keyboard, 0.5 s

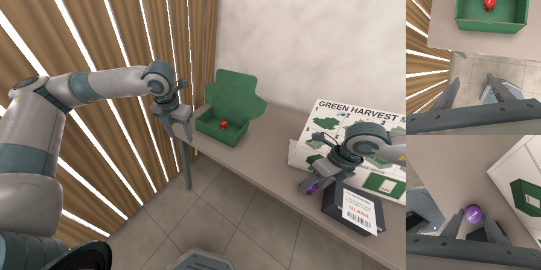R 408 498 253, 0 100 2, 96 0 27, 54. L -92 382 411, 8 98 19, 92 0 -39, 78. Base. Head 13 42. Camera 527, 0 67 74, 100 0 0

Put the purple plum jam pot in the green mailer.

R> x6
